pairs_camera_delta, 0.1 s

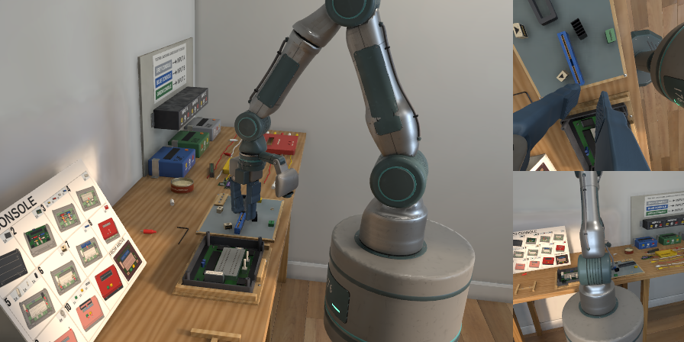R -19 115 1368, -4 94 34, 75 25 -61, 31. Base. Camera 660, 4 -94 -35

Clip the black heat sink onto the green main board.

position x=+5 y=-11 z=+20 rotation rx=+0.3 ry=+9.0 rz=+3.1
